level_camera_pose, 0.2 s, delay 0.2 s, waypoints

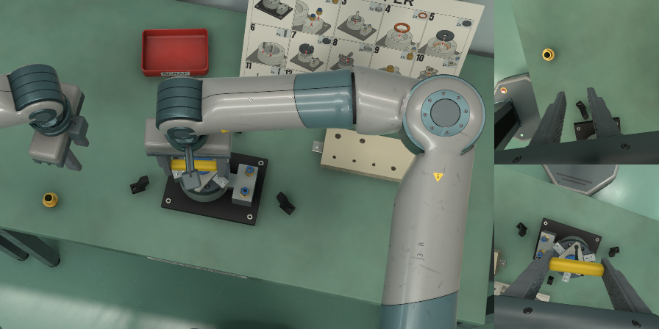R -79 1117 371, 0 100 0, -100 0 3, 79. L -294 1169 415, 0 100 0, 20 0 98, 36. Base. Camera 1328, 1 95 32, 100 -1 0
R480779343500600500400500503079 L426792354500600500520500598036 B500500500

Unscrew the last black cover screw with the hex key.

R480778343500600500415500447069 L426792354500600500521500598036
